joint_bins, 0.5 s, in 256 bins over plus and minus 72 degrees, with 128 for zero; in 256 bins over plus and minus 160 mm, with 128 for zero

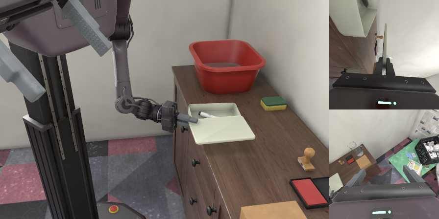R joints 15 108 17 126 -64 13 -53, 482 -312 595, 66 16 -73, 21 -98 -3, 110. L joints -33 19 -32 68 68 37 -40, 281 310 85, 98 20 0, 0 0 100, 8. Torso joints 898. Camera 766 -512 743, -51 68 -54, 80 60 0

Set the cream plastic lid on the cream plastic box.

128 128 128 128 128 128 128 255 123 131 129 131 129 129 131 1 128
